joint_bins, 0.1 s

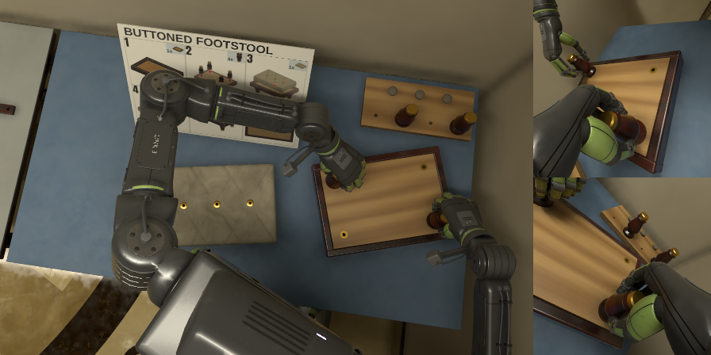R joints 17 48 -26 110 55 -63 -8, 445 -230 83, -1 -1 -100, 77 64 -2, 36, tips 15 23 124, 21 73 125, 4 74 125, -12 69 122, -28 70 109. L joints 64 35 -88 99 88 -49 -37, 396 26 80, -1 0 -100, 7 100 0, 37, tips 15 -22 124, 21 -75 125, 4 -74 125, -12 -70 122, -28 -72 109. Torso joints 453. Base. Camera 129 47 1236, 15 10 -98, 55 -83 0

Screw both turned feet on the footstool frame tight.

128 127 128 128 127 128 130 53 128 129 127 128 128 127 128 127 127 128 127 128 128 127 128 128 128 129 127 130 127 125 58 128 126 127 128 131 127 128 130 128 128 130 128 129 130 128 128 128 128 128
